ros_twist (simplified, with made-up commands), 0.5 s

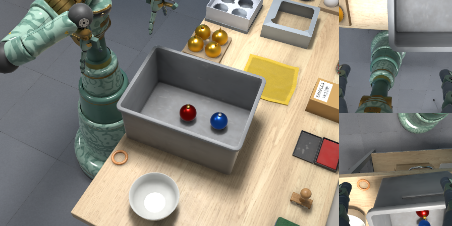R 229 -276 1159, 0 0 -100, 0 100 0, 83, tips 0 -49 96, 0 49 97. L 352 -70 1196, 0 0 -100, 0 -100 0, 83, tips 0 50 96, 0 -49 97. Camera 834 -908 2036, -28 52 -81, 89 46 -1

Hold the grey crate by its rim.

right_twist: {linear: {x: -0.001, y: 0.000, z: 0.000}, angular: {x: 0.00, y: 0.00, z: 0.00}}
right_gripper: {position: 0.069}
right_thumb: {thumb_x: 0.000, thumb_y: 0.009, thumb_z: 0.000}
right_index: {index_x: 0.000, index_y: -0.010, index_z: 0.000}
left_twist: {linear: {x: 0.048, y: 0.008, z: 0.013}, angular: {x: 0.00, y: 0.00, z: 0.03}}
left_gripper: {position: 0.062}
left_thumb: {thumb_x: 0.000, thumb_y: -0.027, thumb_z: 0.001}
left_index: {index_x: 0.000, index_y: 0.028, index_z: 0.001}
